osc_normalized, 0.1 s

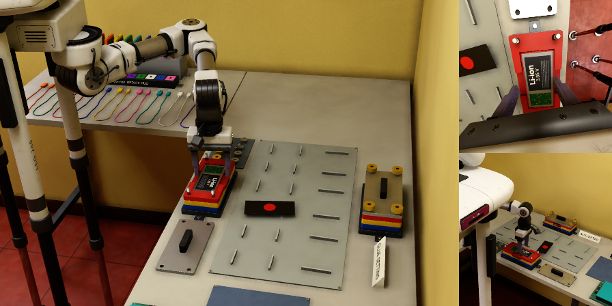R 580 -78 71, 0 -1 -100, -100 -3 0, 70. Base. Camera 827 -1415 929, -13 85 -51, 99 12 -4

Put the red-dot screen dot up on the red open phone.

[0.093, -0.040, -0.010, -0.001, 0.000, 0.226, -0.27, 0.000, 0.000, 0.000]
